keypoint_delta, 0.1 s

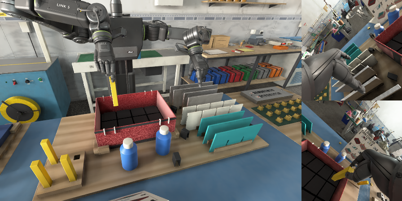R -132 206 483, 1 100 2, 28 2 -96, 6, tips 13 25 104, 13 51 106, 6 38 53, -8 34 48, -18 34 43. L 205 276 622, 0 100 0, -28 0 96, 61, tips 13 11 103, 13 -89 104, 5 -37 62, -8 -34 56, -18 -33 50. Base. Camera 482, 1 52 85, 100 -1 0

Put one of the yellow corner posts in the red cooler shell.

R545501551503499497499499509t501514496i502486495m500500500r500500500l500500500 L500500500502500496499499504t500500500i500500500m500500501r500500500l500500500 B500500500
